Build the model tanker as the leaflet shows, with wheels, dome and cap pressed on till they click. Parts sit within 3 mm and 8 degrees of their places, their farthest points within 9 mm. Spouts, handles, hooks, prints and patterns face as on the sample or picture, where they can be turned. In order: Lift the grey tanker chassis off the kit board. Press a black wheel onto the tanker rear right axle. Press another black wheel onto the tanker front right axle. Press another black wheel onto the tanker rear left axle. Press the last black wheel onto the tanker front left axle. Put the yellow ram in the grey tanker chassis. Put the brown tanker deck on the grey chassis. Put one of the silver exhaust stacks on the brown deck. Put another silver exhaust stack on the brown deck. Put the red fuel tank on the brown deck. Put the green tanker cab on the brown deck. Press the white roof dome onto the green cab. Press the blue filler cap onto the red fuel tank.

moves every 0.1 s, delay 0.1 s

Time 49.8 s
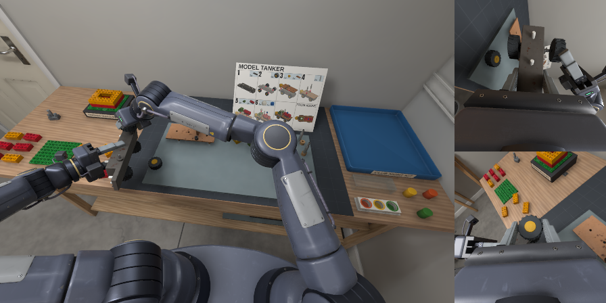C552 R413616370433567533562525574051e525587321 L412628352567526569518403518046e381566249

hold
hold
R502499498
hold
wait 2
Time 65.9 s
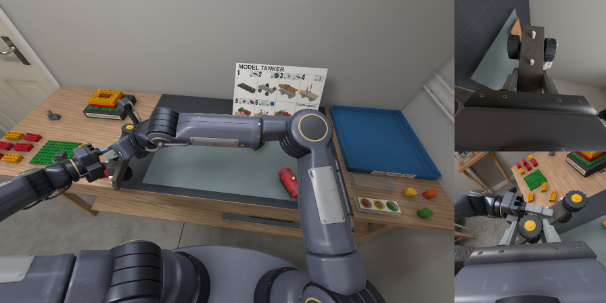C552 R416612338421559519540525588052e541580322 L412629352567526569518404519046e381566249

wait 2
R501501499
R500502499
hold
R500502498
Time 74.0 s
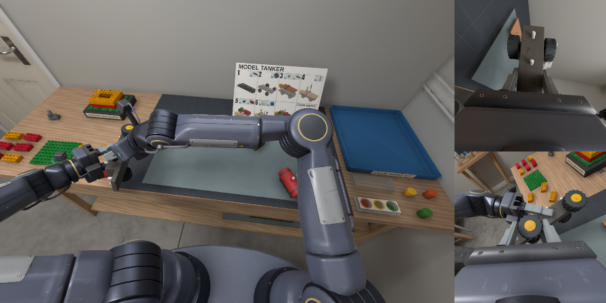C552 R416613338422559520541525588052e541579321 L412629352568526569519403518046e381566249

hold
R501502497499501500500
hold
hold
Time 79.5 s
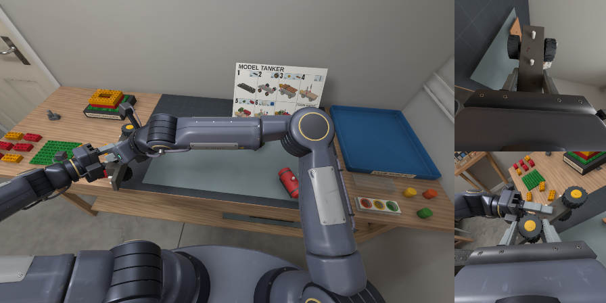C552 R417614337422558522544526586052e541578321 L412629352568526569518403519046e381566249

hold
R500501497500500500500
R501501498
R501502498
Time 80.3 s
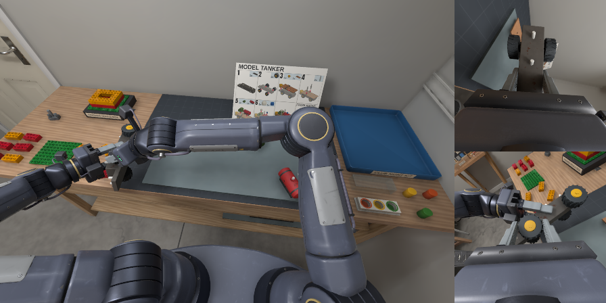C552 R416616337422558524545524586052e540577320 L412629352567527569519404518046e381566249

R501503498
R501504498
hold
R500504498500500499500
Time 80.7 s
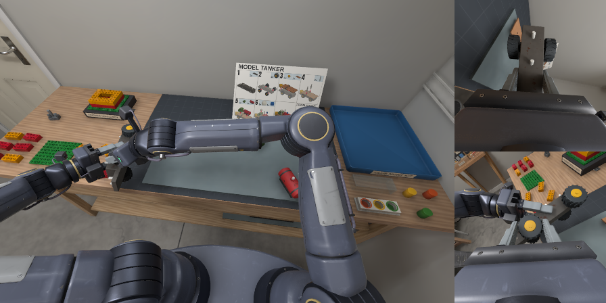C552 R416616337422558524545524586052e540577320 L412629352567527569520404518046e381566249

R500503498
hold
hold
R501499499 L501498499500500500500
hold
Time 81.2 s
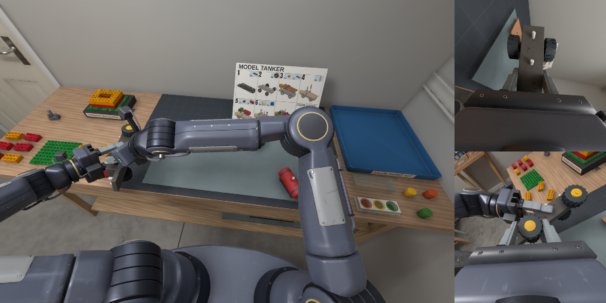C552 R416616337423558524545524586052e540577320 L412629352567526569520404518046e381566249

hold
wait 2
R501501498500499500500 L502495499499499498500
R500503497499497500500 L503492499497498497500
R500506496499496500500 L504490500496498496500
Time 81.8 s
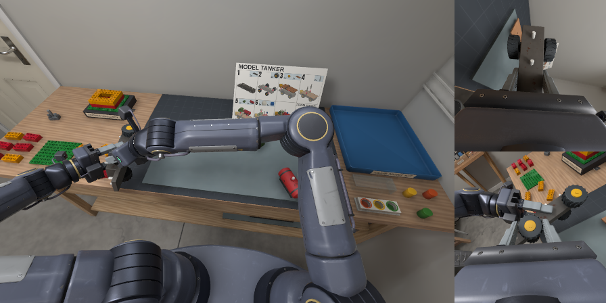C552 R416616337423559524545524586052e540577320 L412629352567527569520404518046e381566249

R499509495499496499500 L505488500495498495500
R499512495499497498500 L505488501494498494500
R499514495 L505488501494498494500e510486508
R499515495499498498500 L505489502
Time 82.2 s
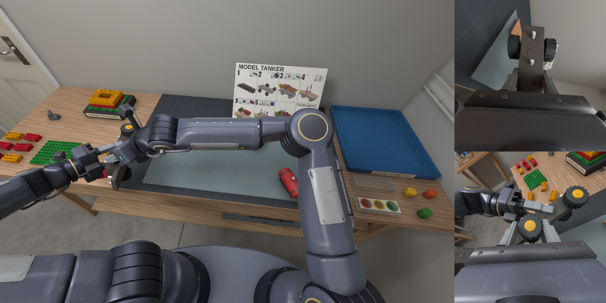C552 R416615337421558520541525588052e541579321 L412628352566528570519404520046e383564249

hold
L505489501
R498515494
L505490501
R499512495 L505493501497500495500
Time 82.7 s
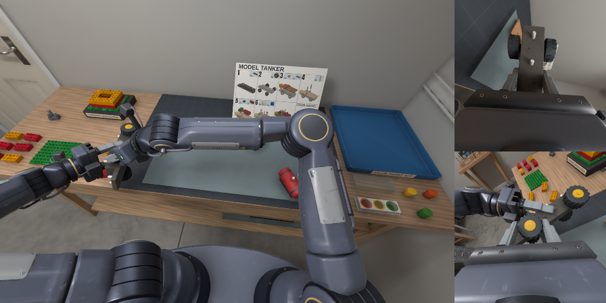C552 R416615337420557520540526588052e542580322 L412628352566528570519404521046e384562250

R499508496500499498500 L504496500499500496500
R499505497 L503498499500500498500
R500501497 L502499499501501499500
R500500498 L503499499
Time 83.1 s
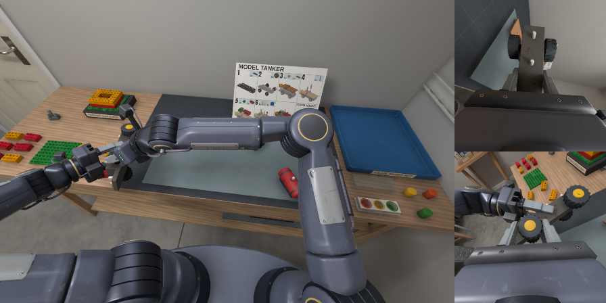C552 R416615337421558520541525588052e541579321 L412628352566527570518404519046e383564250

R500499498499499501500 L502498499
hold
hold
R500499497500499501513
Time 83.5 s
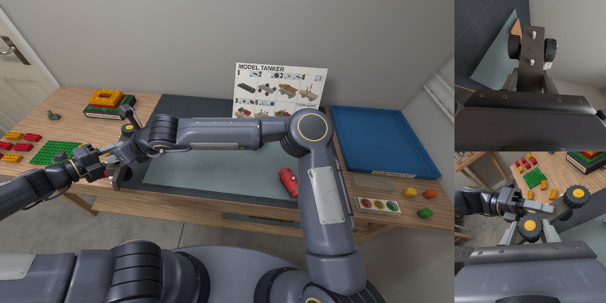C552 R416616337422559520541525588052e541579321 L412629352567527570518404519046e383564250

hold
hold
R500499498
hold
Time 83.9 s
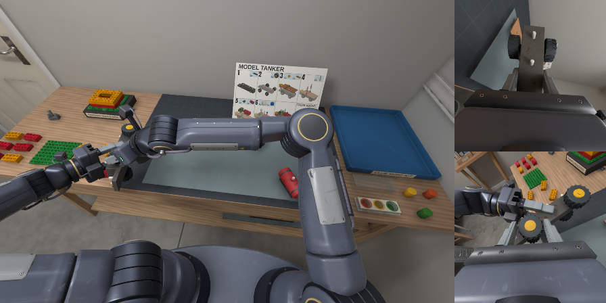C552 R416616336421558520541524588064e541579321 L413629352567526569518403519046e382564250

hold
hold
hold
R501495499
R503490499500499500513
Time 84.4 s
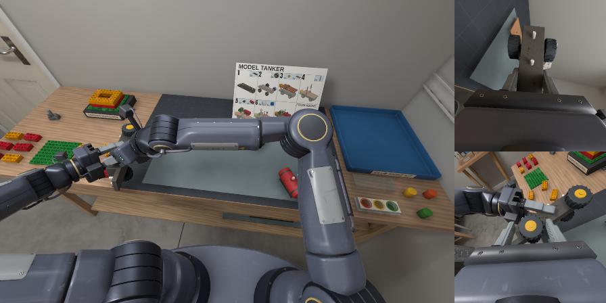C552 R416616337421558519540525588065e541580322 L413629352567526569518403519046e382564250

R510485503500498499500
R521485508501498498500
R536489515502496496500
R549495520502494494500
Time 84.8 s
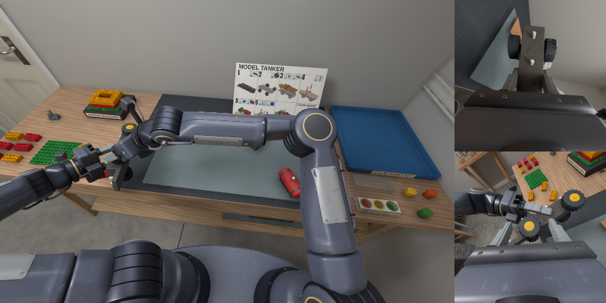C552 R420611338421559518539524589078e545579322 L413629352567526569518403519046e382564250

R556499525502493493500
R560500526502492493500 L502498499
R559500525502492493500 L509500499501499503500
R560501526503492493500 L519503501501498507500
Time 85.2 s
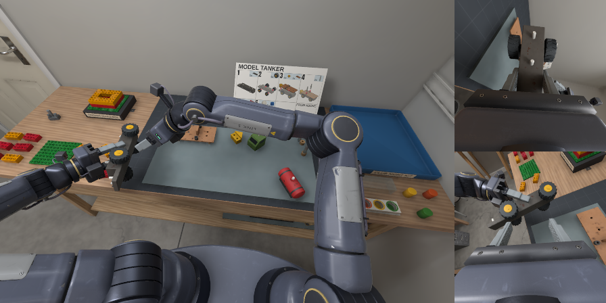C552 R441610348425565513532518593078e561583323 L413629352567526569518404519046e382564250

R559502525503493493500 L535507503502498514500
R558503525502493493500 L546511505502497519500e503495501
R554506523502493493500 L551513504501497521500e498502502
R546511520502494494500 L547511503499496520500
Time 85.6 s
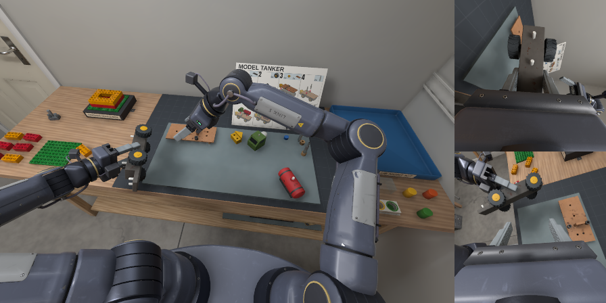C552 R465611358431572508524512596078e575588321 L425632354559536572535408518046e384562250

R542514518502494495500 L545511502497496519500
R540516517502494495500 L543511501496496518500e476535526
R539518517502495495500 L543511502496496517500e483528548
R538518517502495495500 L541509503496495517500e496513566
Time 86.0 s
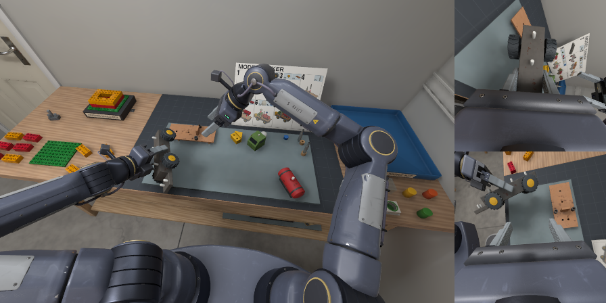C552 R481616365436576504517509598078e582592320 L441637355544551574555420523046e377571256

R538517516501495495500 L539508503495495516500e508508576
R535516514501495495500 L536508502495495515500e516511579
R534516514502496495500 L536508502495494514500e530506582
R535516515502496496500 L537508502495494515500e545499582
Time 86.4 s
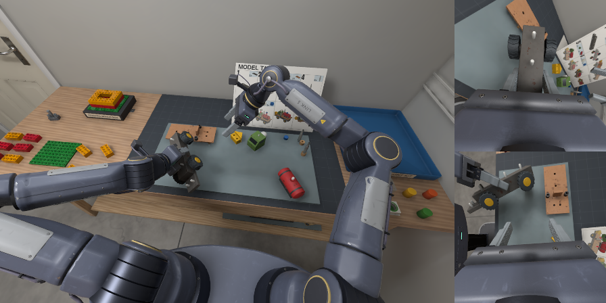C552 R498624373441581501509506599078e586596318 L458643356522566572572439533046e378577285

R536516515502495496500 L537507502495494515500e556496575
R535516514502495495500 L538507501494494515500
R537517515502495495500 L542507502494493516500
R540518517502495495500 L547508502493493517500
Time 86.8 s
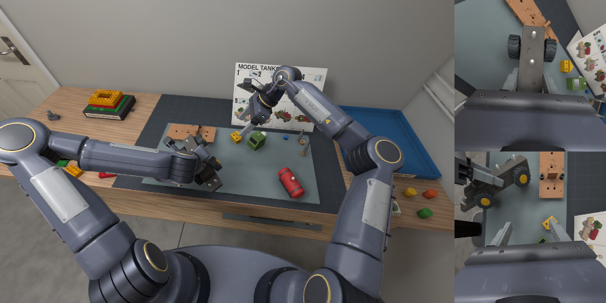C552 R512631379446584499502503600078e589599318 L473647357500574568579459545046e400576316

R536516515501495495500 L553510502493493518500e591515549
R526512511501496496500 L556511502493493519500e593521538
R514506506 L551512501493495517500e584521524
R506502502 L542513500494496513500e571509509
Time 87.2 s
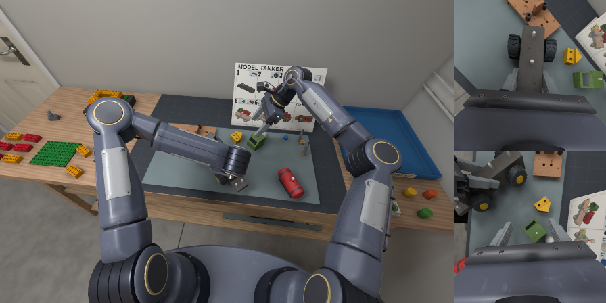C552 R526638385452588497496501600078e589601318 L493652358473577558581485557046e435581335

L525511500497498508500e545499500
L512508500e525496497
L503504500e509497498
hold
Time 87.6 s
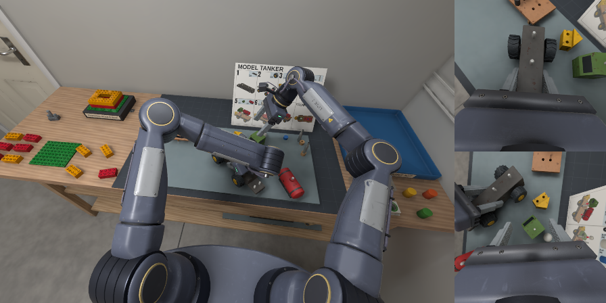C552 R528638386452588497495501600078e589601318 L505658359460575553580500560046e457583337

hold
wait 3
R499499499
R498499499
hold
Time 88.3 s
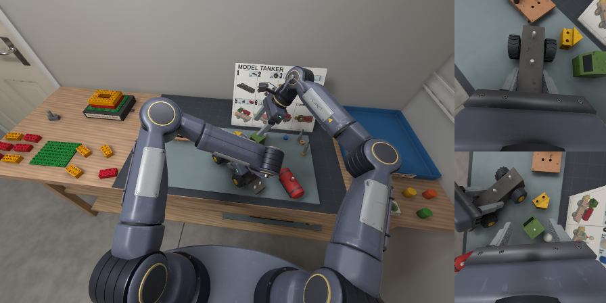C552 R528638386452588497496501600078e589601318 L505658359461576552580500560046e457583337

hold
hold
R499499499 L499500499500500501516
hold
hold
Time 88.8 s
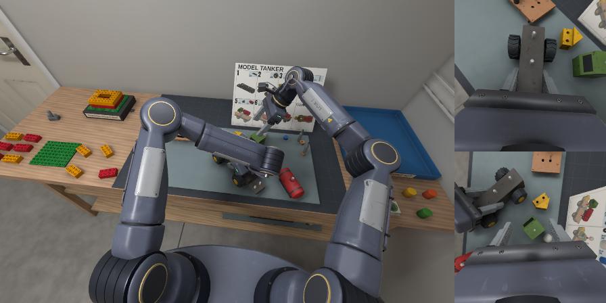C552 R527638386452588497496501600078e588601318 L505658359460575552580500560046e457583337

L499500499501500500500
hold
hold
hold
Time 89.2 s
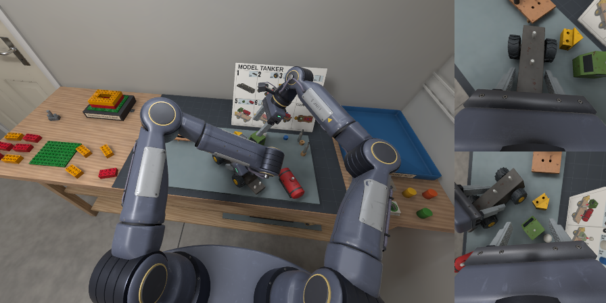C552 R527638386452588497496501600078e588601318 L505659359460575553580500560062e457583337

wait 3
L500499500
L499498500
hold
L499499499
hold
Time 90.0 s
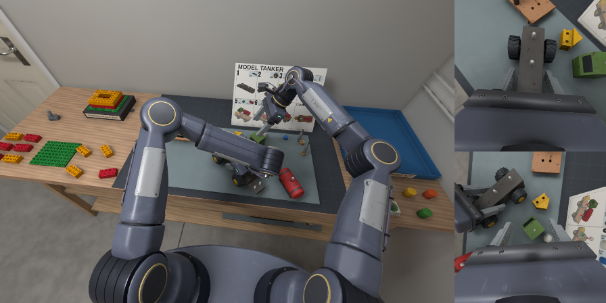C552 R527638386452588497496501600078e588601318 L505658359460575553580500560062e457583337

hold
L500496499
L500492499
L500483499
L499476499500500500471
R496502500501498498500 L493472502500503500500
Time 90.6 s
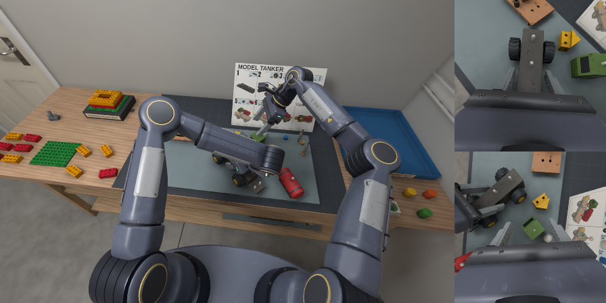C552 R527638386452588497496501600078e588601318 L505655359460575553580500560062e457581336

R491505501502494494500 L484473506501508500500
R482512504504488489500 L470478513502515500500
R475517507506482484500 L458485518503522501500e437481483
R469521510508478480500 L449492521504527501500e424484475
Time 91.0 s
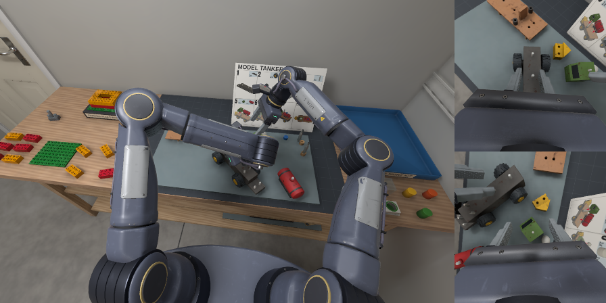C552 R525640387457590496490500599078e583600321 L501646361465575556584499554035e446573332

R467522510508477478500 L447499521504530501500e421487466
R470522510507479480500 L449506519504529501500e426492460
R475522508506482483500 L451513518504528502500e434497458
R484518506505488489500 L461513514503523501500e451501464
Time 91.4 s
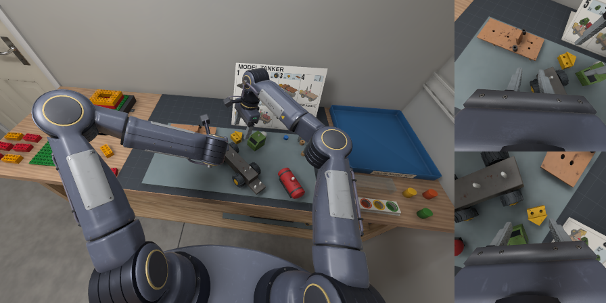C552 R512650392488599497456498590078e560599327 L479644371491571570599499513033e415567320

R492512503503494494500 L473509509502517501500
R500506501501498498500 L488505503501509500500
R501503499 L495502501
hold
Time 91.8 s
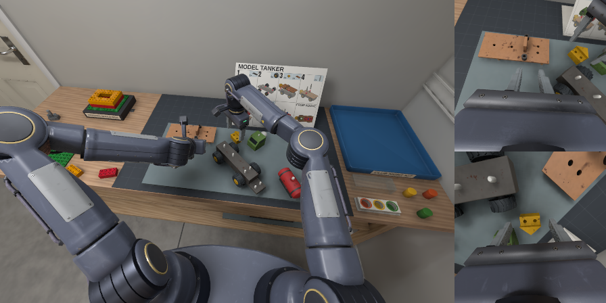C552 R507656394500600500446500584078e550601328 L467648376509568573599500488033e400567308

hold
hold
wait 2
R502499498 L502499499
hold
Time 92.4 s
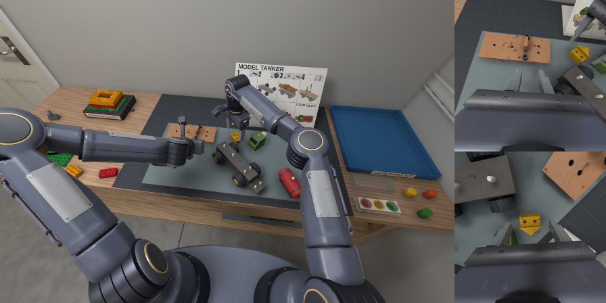C552 R507656394500600500446500584078e550601328 L466648376509568573599500488033e400567308

hold
hold
L501499499
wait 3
R501503499
R501507499501501500500
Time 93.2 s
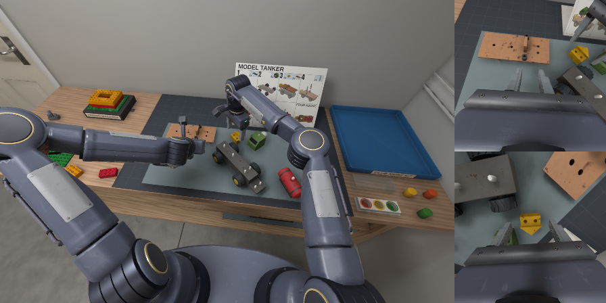C552 R508656394500600500446500584078e551601328 L467648376509568573599500488033e400567308

R501512499
R501514499
R501513499
R501509499
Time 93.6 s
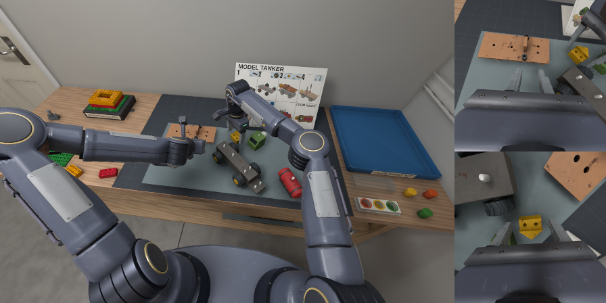C552 R508660394500600501447499585078e552603328 L467648376509568573599500488033e400567308

R501504499
hold
hold
R501499499500500500460
R500499499500500500460
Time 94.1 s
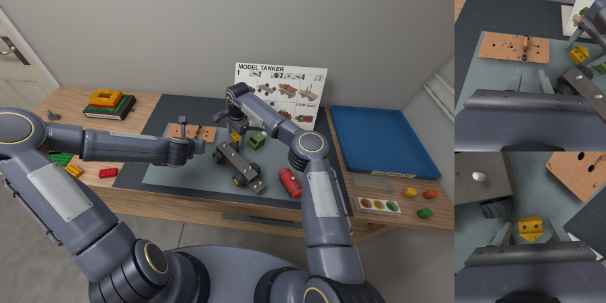C552 R508663394500600501447499585078e552604328 L467648376509568573599500488033e400567308

R500499499500500500460
hold
R501499499500500500460
R501499499500500500460
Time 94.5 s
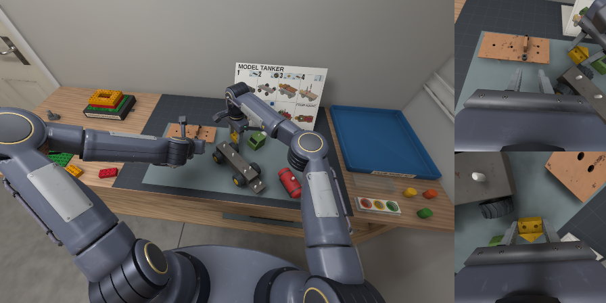C552 R508663394500600500447500585048e552604328 L467648376509568573599500488033e400567308

R501500498500500500490
R501500498500500500490
R501500498500500500490
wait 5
R501495499
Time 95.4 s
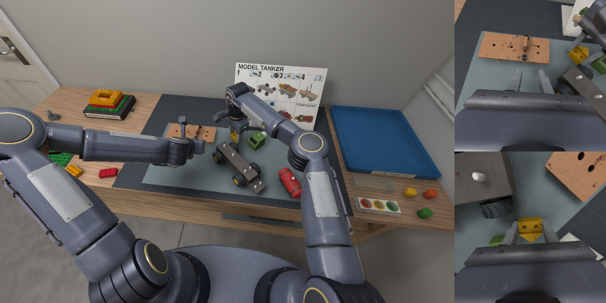C552 R508663394500600500447500585047e552604328 L467648376509568573599500488033e400567308

R501488498500502500500
R502473495500507500500
R503460489500513500500
R505450482500522500500 L501499499
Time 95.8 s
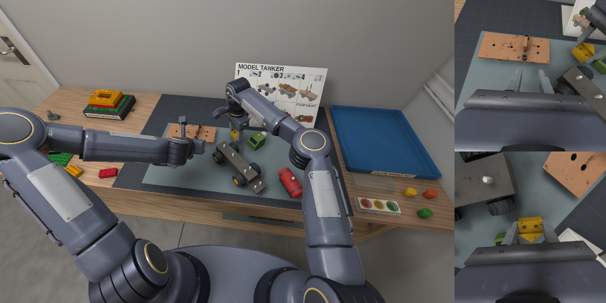C552 R508656393500600500452500588047e552602328 L467648376509568573599500488033e400567308

R508447474500529500500
R512459464500532501500
R515473453500533501500e547480486
R518487443499534500500e551485483
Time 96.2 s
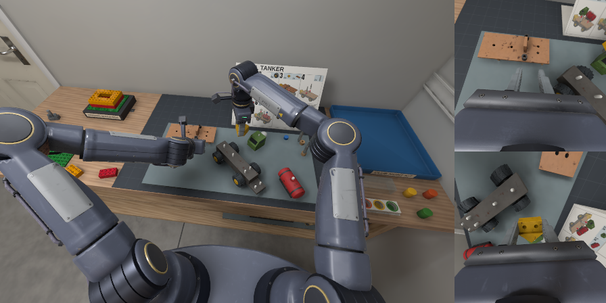C552 R511638381500600501491499600047e562590324 L467648376509568573599500488033e400567308

R520495436499534500500
R520500434499533500500
R520502433499534501500
R519509438499534501500
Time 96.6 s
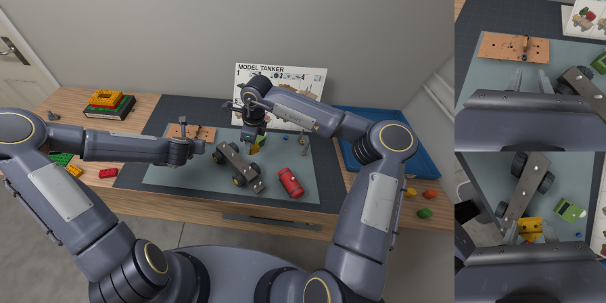C552 R519636356500600501538499593047e583583315 L467649376509568572599500488033e400567309

R517519445499533500500e529490476
R513529456499530500500
R509535468499525501500
R505529482499515501500
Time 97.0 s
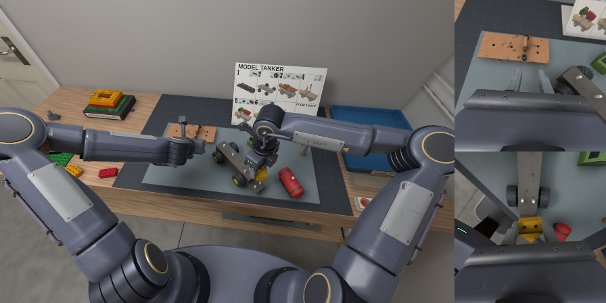C552 R525645335501600501574499568047e595577305 L467648376509568573599500488033e400567309

R502518491500507500500
R500508497500503500500
hold
hold
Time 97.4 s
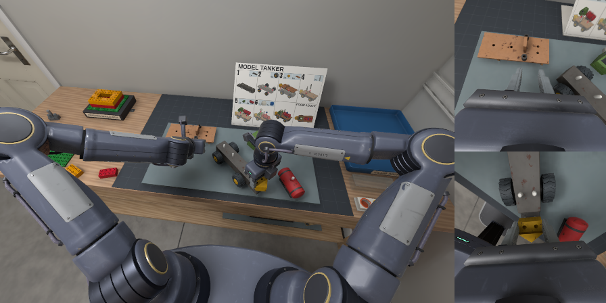C552 R525652332500600500581500559047e597578305 L467648376509568573599500488033e400567309

R500499499
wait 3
R500500500
hold
hold
R500499499
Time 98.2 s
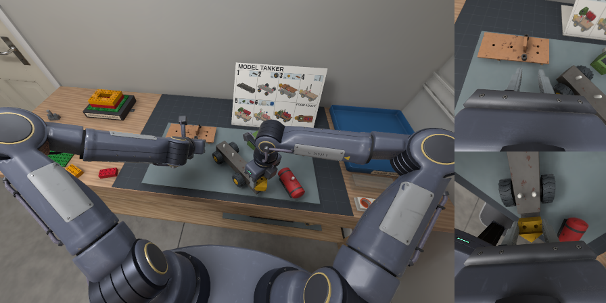C552 R525652332500600500580500559047e597578305 L467648376509568573599500488033e400567309

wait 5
R500500499
R500501499500499500500
R500502500
R500503500
R500504499
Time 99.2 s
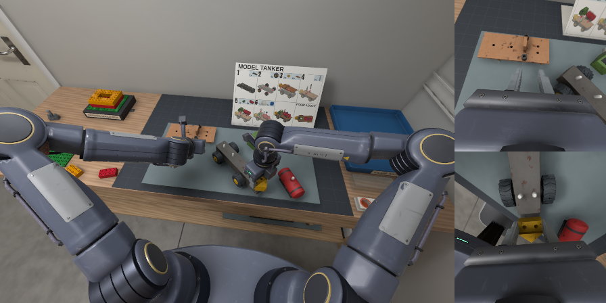C552 R525652333500600500580500560047e597579305 L467648376509568573599500488033e400567309

R500505498
R500505499
R500505499
R500505499
